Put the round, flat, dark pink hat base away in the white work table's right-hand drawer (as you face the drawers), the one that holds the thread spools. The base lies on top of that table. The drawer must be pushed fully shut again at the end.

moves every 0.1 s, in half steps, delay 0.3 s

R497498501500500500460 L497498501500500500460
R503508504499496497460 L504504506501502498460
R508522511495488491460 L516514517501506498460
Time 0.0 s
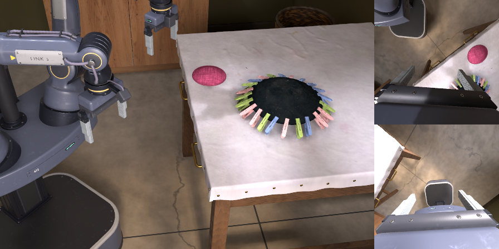C543 R452699456500600500440500420110e373639456 L482702558500600500560500580110e407636579

R515536516493480486460 L528526529502510496500
R521544521491474482460 L538534538503512495500
R525550523490470480460 L544540543503514493460
R524550525490468480471 L548544547503516493460
R523546522491470478500 L550544548503516493463
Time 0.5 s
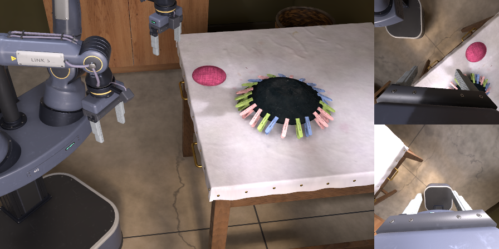C543 R455706459509600496451501413063e372638457 L488707564502600501565498576082e411636578

R522544524491468478500 L552544549505516494500
R521542521491468478500 L551544546505516494500
R521542521490468480500 L552544549503518493500
R519538520490470480500 L553544547503518493500
R519538520489468477500 L553544547504518491500
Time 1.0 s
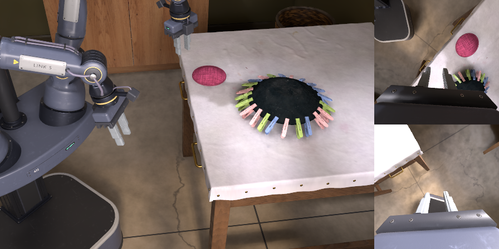C543 R462719465529595493478499402034e371638457 L502719576507600504575492566030e423637575

R519536520489468477500 L553546547504516491500
R517536519491468478500 L553546547503518493500
R517534519490470480500 L553544547503518493500
R517534519490470480500 L553544547504518491500
R517532521491468478500 L553544547504516491500
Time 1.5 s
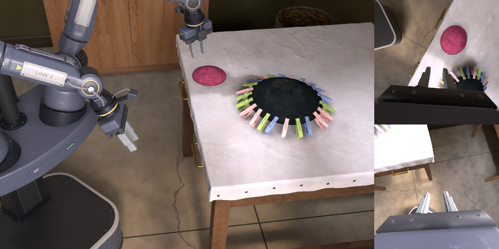C543 R468729471549587495506491401034e373638458 L516731589514599505584486552030e437642574

R515530520491468478500 L554544545503516493500
R516530518490470480500 L554542545503516493500
R517530519490470480500 L554544545503518493500
R517532521491468478500 L554546545506518492500
R514530522491468478500 L554544545506518492500
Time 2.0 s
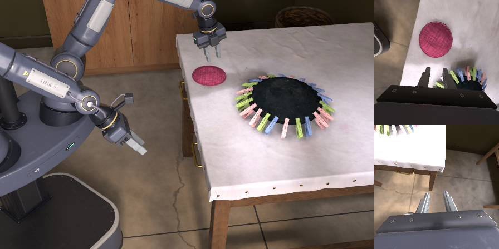C543 R473738476564576504531479407034e378640463 L531743601520598505590479538030e452651577

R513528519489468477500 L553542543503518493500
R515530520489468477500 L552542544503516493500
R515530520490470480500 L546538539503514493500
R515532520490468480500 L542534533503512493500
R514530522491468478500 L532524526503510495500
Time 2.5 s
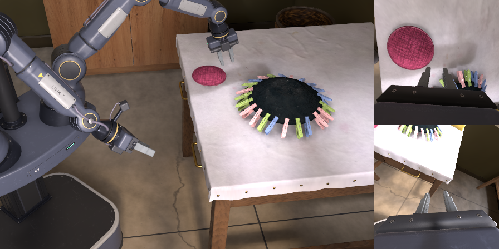C543 R477746482575564518550463422034e388645480 L546756614527596505594473522030e464666584

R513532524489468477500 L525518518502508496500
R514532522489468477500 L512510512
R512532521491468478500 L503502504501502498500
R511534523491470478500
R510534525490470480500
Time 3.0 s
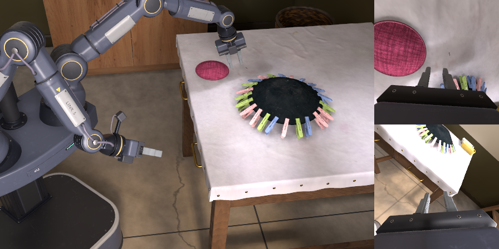C543 R482755488579551535561445443034e402657485 L554763620530595504594470514030e469677589

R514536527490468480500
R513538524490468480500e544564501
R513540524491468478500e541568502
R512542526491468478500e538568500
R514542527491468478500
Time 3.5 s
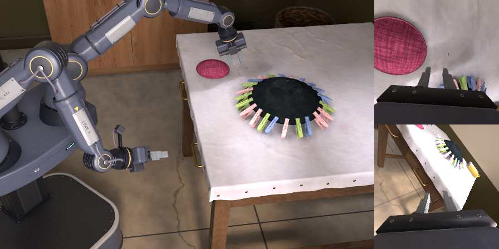C543 R485765494575541552562429466034e413671485 L554763620531595505594469514030e469677589

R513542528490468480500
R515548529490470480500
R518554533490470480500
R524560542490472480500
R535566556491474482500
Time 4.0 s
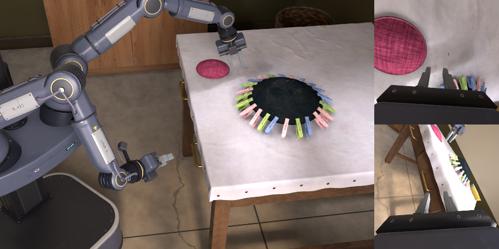C543 R490777501564533569553416491034e422689485 L554763620531595505594469514030e469677589

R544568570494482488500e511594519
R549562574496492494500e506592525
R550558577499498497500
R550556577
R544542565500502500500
